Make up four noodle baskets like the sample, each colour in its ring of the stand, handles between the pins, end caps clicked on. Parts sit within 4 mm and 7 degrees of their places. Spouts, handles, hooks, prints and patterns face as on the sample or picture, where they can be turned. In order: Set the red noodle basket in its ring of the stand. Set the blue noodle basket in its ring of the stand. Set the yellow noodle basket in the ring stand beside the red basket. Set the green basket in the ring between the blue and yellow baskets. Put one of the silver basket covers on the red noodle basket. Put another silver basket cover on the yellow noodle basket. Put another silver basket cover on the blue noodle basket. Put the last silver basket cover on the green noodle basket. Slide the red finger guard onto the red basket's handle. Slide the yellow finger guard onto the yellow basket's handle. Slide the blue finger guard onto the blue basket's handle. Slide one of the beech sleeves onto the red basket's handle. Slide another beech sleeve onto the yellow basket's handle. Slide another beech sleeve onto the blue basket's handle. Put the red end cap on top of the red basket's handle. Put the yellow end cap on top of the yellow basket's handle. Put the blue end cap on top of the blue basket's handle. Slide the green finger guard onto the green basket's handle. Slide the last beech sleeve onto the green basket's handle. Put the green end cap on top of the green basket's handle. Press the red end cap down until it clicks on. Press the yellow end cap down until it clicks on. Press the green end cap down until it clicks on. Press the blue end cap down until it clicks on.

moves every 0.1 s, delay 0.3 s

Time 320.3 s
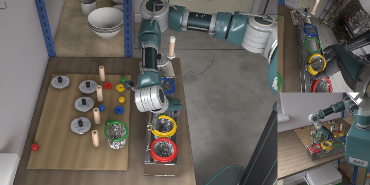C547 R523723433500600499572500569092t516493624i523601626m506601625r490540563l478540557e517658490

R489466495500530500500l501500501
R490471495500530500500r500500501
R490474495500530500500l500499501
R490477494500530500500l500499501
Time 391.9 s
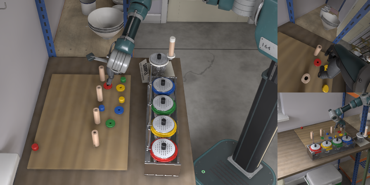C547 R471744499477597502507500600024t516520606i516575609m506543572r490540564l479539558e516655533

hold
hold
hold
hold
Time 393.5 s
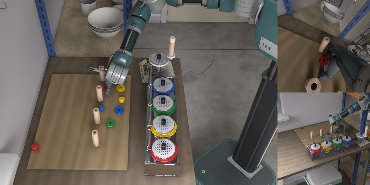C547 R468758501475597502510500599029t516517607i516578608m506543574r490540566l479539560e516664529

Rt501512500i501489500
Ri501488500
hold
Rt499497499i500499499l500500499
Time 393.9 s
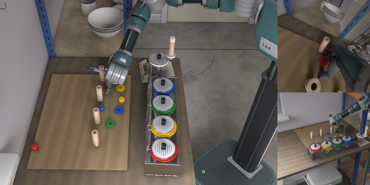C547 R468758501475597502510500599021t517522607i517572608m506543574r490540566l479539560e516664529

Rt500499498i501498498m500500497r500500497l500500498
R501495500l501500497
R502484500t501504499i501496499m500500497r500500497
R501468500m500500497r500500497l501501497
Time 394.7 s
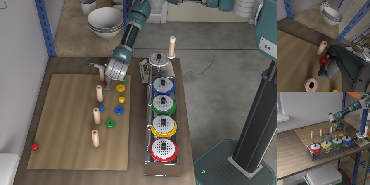C547 R468748501475597502510500600019t517522606i517570608m506544569r490540561l479540555e517660533

R496468456501491500500e493490473
R499478449500489500500e493492468
R505483447500487500500e494494467
R512485448500486500500e496493470
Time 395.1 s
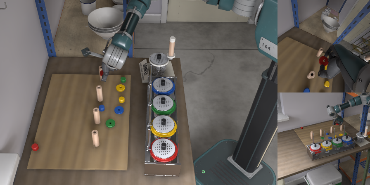C547 R466731490475597501503500600019t517523607i517570608m506543567r490541560l479541554e515653529

R519485449500486501500e497493470
R525485451500486501500
R530485453500486500500
R533485456500486500500
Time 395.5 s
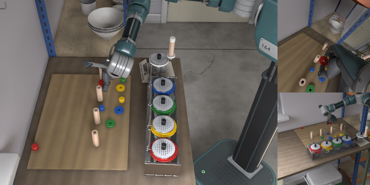C547 R468725471476597497486500599019t517523607i517570608m506543567r490541560l479541554e514651519

R537485458500486500500e501492476
R539486460500486500500e502490475
R540486461500486500500e503490473
R541486462500487499500
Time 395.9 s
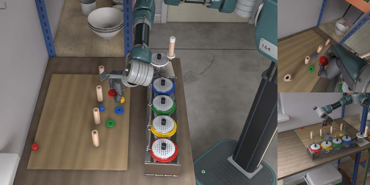C547 R480719452476597492468500595019t517523607i517570608m506543567r490541560l479541554e513649509

R541486462500487499500
R540486461500486500500
R539486460500486500500e508493468
R535487460500487500500e510492467
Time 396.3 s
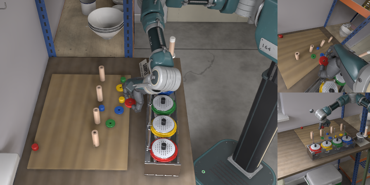C547 R498713434479597488448500586019t517523607i517570608m506543567r490541560l479541554e515644495

R529491463500488500500e510494470
R521497471500491500500e508498477
R512502483499494500500
R506504492
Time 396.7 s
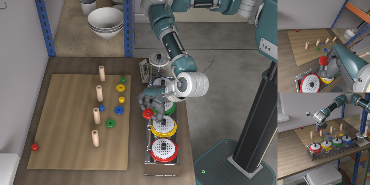C547 R511709417481597484434499575019t517523607i517570608m506543567r490541560l479541554e518641482

hold
hold
hold
hold
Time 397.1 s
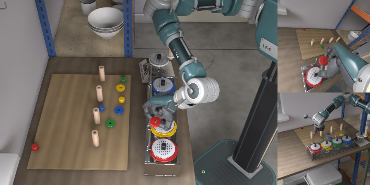C547 R514709413482597483430500571019t517523607i517570608m506543567r490541560l479541554e520642479

hold
R495501495499500500500
R489503491498500500500
R488506490497500500500
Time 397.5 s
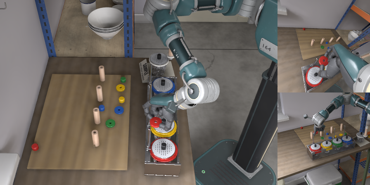C547 R514709412482597482430500571019t517523607i517570608m506543567r490541560l479541554e520642478

R492507492
R497507496
R500506498
R501504500
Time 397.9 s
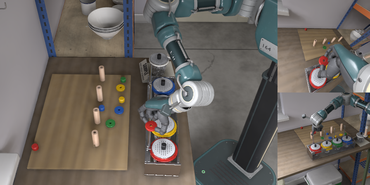C547 R510712409483596480430502571019t517523607i517570608m506543567r490541560l479541554e520644478

R501501500499500500500
hold
hold
hold
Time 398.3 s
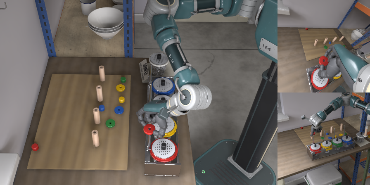C547 R509714409483596479430503571019t517523607i517570608m506543567r490541560l479541554e520645477

R502509500
R502520500
R502531500e501514494
R501534499
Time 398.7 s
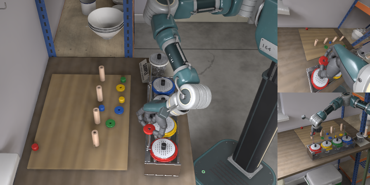C547 R509714409483596479430503571019t517523607i517570608m506543567r490541560l479541554e519645477

R502533499
R502531499
R502522499
R502514500
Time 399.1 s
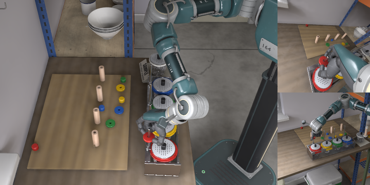C547 R509728408483596479430503571019t517523607i517570608m506543567r490541560l479541554e520652475

R502505500
hold
R501499500
hold
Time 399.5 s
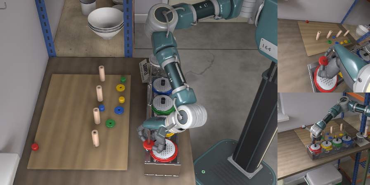C547 R509734408483596479430503571019t517523607i517570608m506543567r490541560l479541554e520656474

hold
R501500500t500501500i500498499
Rt500499500i500499500
R502501500i500501500
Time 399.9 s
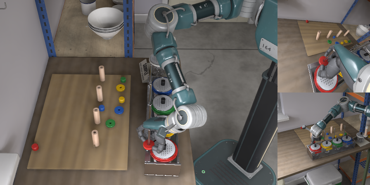C547 R509734408483596479430503571019t517523607i517570608m506543567r490541560l479541554e520656474

R502501500t500498500i500502500
Rt500498500i500503500
R501499500t500497500i500503500
R501498500t499496500i499505500m500500503r500500502l500500502
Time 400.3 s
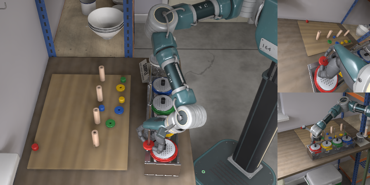C547 R509735408483596479430503571021t517521607i517571608m506543567r490541560l479541554e520657474

R501497500m500500505r500500503l500498503
Rm500500505r500500503
R502496500m500500504l500499503
R502488500r500500502
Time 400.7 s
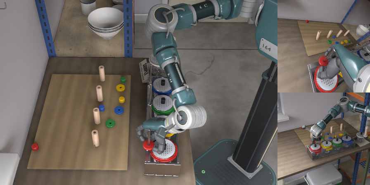C547 R509734408483596479430503571028t516517607i516576608m506543570r490541562l479540556e520656474

R502478500e499487503
R501467500r500500502l500500501e499479504
R501460500r500499501
R501455500
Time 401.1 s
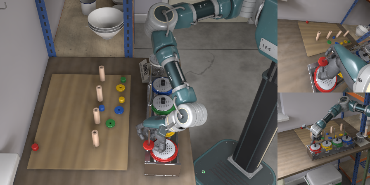C547 R509731408483596479430503571029t516516607i516577608m506543574r490541564l479539559e520656474

R502456500
R502459500
R502465500e502481503
R501475501501499500500
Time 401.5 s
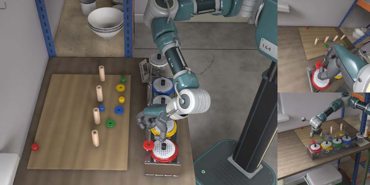C547 R509713408483596479430503571029t516516607i516577608m506543574r490540566l478539559e520645477

R501485501
R501494501
R502498500
hold
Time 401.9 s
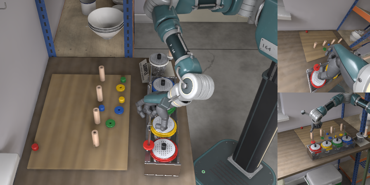C547 R509703409483596479429503570029t516516607i516577608m506543574r490540566l478539559e520639479

hold
hold
B500501499
B503503490
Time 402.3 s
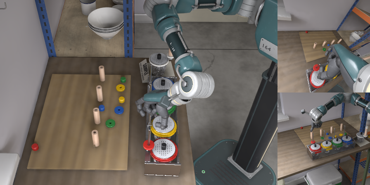C547 R509702409483596479429503570029t516516607i516577608m506543574r490540566l478539559e520639479

B507506473
B513510454
B517513439
B519514433
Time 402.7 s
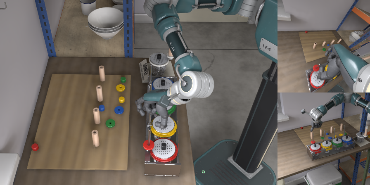C547 R507702411482596480431503572029t516516607i516577608m506543574r490540566l478539559e520639481

B518514433
B516512441
B512510454
B507506472
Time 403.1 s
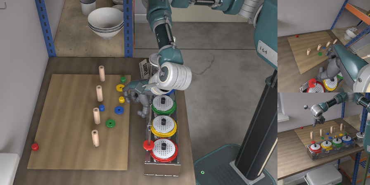C547 R493702426479596483445503583029t516516607i516577608m506543574r490540566l478539559e518639493

hold
hold
hold
hold
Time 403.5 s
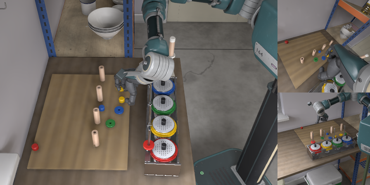C547 R487702435478596485453503588029t516516607i516577608m506543574r490540566l478539559e519639500

hold
R500506508500495500500i500501499
R499512519500489500500
R497520534501482500500
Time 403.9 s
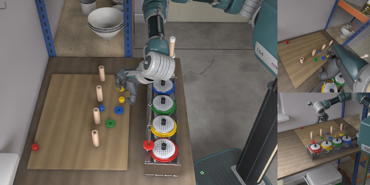C547 R488702435478596485453503588029t516516607i516577608m506543574r490540566l478539559e519639499

R496525542501477500500
R496529546501474500500e507509563
R497529546500473500500e513509565
R497529545500473500500e519511567
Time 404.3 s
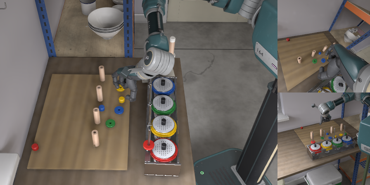C547 R487710446482597482434502575029t516516607i516578607m506543574r490540566l478539559e519641515

R497529545500473500500e524515565
R496529545501473501500e528516561
R495529545501473501500
R496530545500473501500e537521555
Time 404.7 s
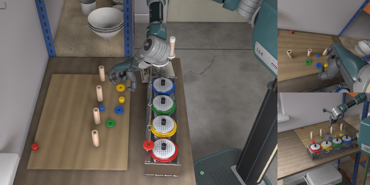C547 R485720463489597477413502550029t516516607i516578607m506543574r490540566l478539559e523644535

R495529546500473501500e539521549
R495530545500474501500e537519542
R495531542500475501500e531514529
R496531533500480501500e520512517
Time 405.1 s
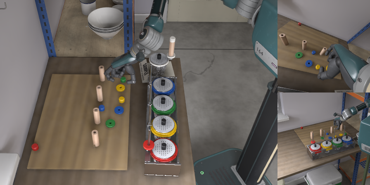C547 R484734484499597476400501510029t516516607i516578607m506543574r490540566l478539559e540653563

R497530523500486501500e509510507
R499524511500493501500
R501515503
R502506499500499500500
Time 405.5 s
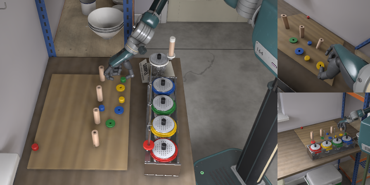C547 R482747498505597477402500481029t516516607i516578607m506543574r490540566l478539559e548658571

hold
R501499499500500500500
R501499499
hold
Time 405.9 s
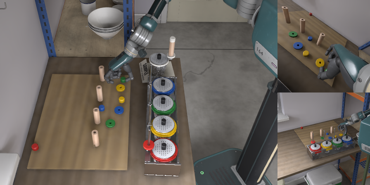C547 R482751499505597477402500478029t516516607i516578607m506543574r490540566l478539559e548660570

hold
R503509496
R504518493500501501500
R503521494
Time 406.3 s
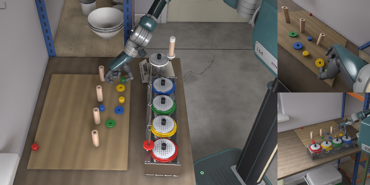C547 R482751499505597477402500479029t516516607i516578607m506543574r490540566l478539559e547659570

R501515498
R501507500
hold
hold
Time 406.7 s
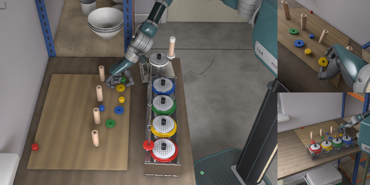C547 R482758498505597477402500479029t516516607i516578607m506543574r490540566l478539559e545663568

hold
hold
R501500499
hold
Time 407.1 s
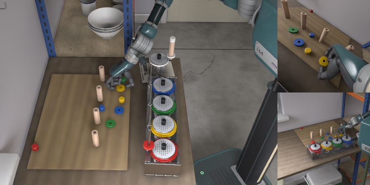C547 R482758498504597476402499479029t516516607i516578607m506543574r490540566l478539559e545663568

hold
R501501500t501506499i501495500
Rt501511499i501489500
Rt501512500i501488501
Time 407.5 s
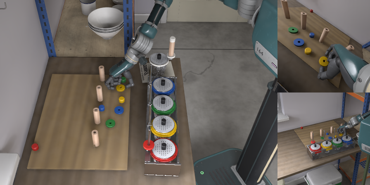C547 R482759498504597477402499479029t516516607i516578607m506543574r490540566l478539559e545663568

Ri501489500
Rt499497500i500499499
R502501499t499499498i500498497m500500497r500500498l501501498
R502495499r500500497
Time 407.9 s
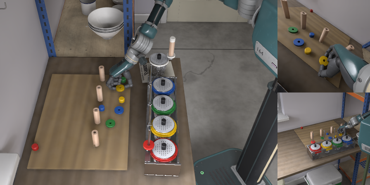C547 R482759498504597477402499479019t517523607i517570609m506543574r490540566l478539559e545663568

R503484499t500504499i500496499m500500497l501500497
R504470493500497500500m500500497r500500497l500500498
R507458484500491500500m500500497r500500497l500500498
R510454473501485500500t500502499i500497499m500500497l500501498
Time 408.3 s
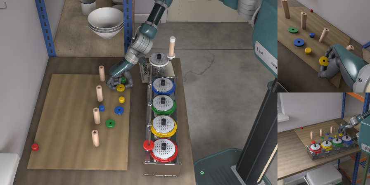C547 R482757498504597477402500480020t516521606i517570607m506543571r491540563l479540557e546662568

R514456465501480500500r499501499
R516460459500477500500
R517463456500475500500m500500501
R519465454500474500500
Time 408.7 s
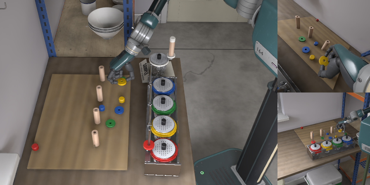C547 R486740489508597479407500463019t517522606i517570608m506543567r490540560l479540554e546657570

R519467453500473499500
R519469452500472499500
R519470451500472500500
R520472450499472500500e476490467
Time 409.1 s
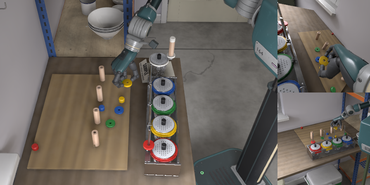C547 R491727473515597482423500437019t517523606i517570608m506543568r490541560l479540554e542653566

R521474449499471500500
R520478451499472500500
R519485455500474499500
R514490465500480499500
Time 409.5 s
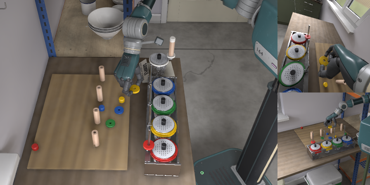C547 R499714451521597490457500410019t517523606i517570608m506543568r490541560l479540554e531647551

R510494477500487500500
R506497489499494500500
hold
hold
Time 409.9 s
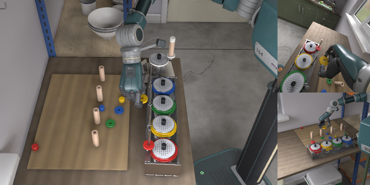C547 R504710436524597497485501401019t517523606i517570608m506543568r490541560l479540554e523648537

hold
hold
hold
R509501498501500500500e500495499
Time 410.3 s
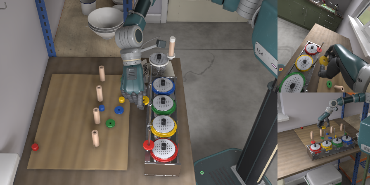C547 R505710436524597496486500401019t517523606i517570608m506543568r490541560l479540554e523649537

R517502496502500500500
R518504495
R513507496501500500500
R507508499
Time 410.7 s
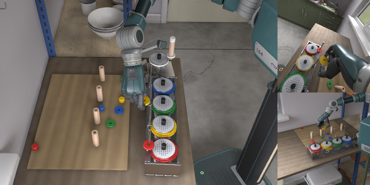C547 R508710435524597498486501401019t517523606i517570608m506543568r490541560l479540554e523647536

R504507500
R502504500
hold
hold
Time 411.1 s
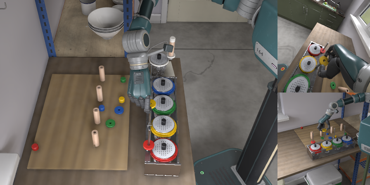C547 R511713434525597498486502401019t517523606i517570608m506543568r490541560l479540554e523647536

hold
hold
R501510499
R501520499
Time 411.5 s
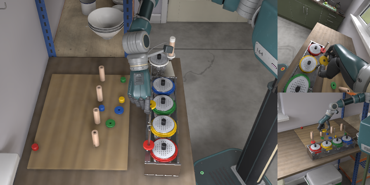C547 R511713434525597498486502401019t517523606i517570608m506543568r490541560l479540554e523648536

R501530499
R501533499
R501534499e497516493
R501530499e498514494
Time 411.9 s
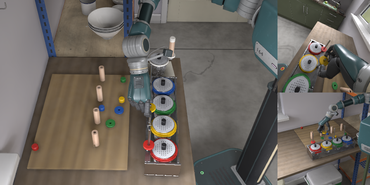C547 R511719434525597499487502401019t517523606i517570608m506543568r490541560l479540554e522650535

R501522498e498510494
R502514499500500500500
R502505499
hold
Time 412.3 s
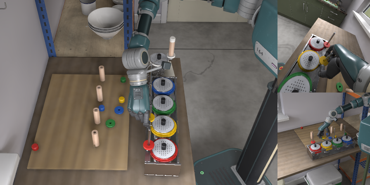C547 R511733434525597499487502401019t517523606i517570608m506543568r490541560l479540554e521657532

hold
R501500499t500501500
R501501499i500499500
Rt500499500i500501500
